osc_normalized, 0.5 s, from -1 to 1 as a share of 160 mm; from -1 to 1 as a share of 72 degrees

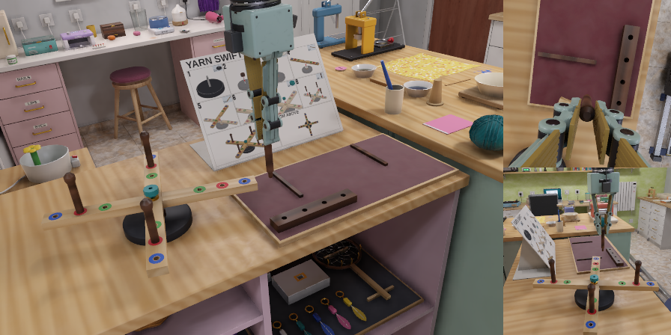R 774 113 195, -1 -1 -100, -100 -1 1, 19. Camera 69 482 555, 79 -37 -49, -46 -88 -8

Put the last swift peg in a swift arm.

[0.290, 0.497, -0.028, 0.000, 0.000, 0.000, 0.89]
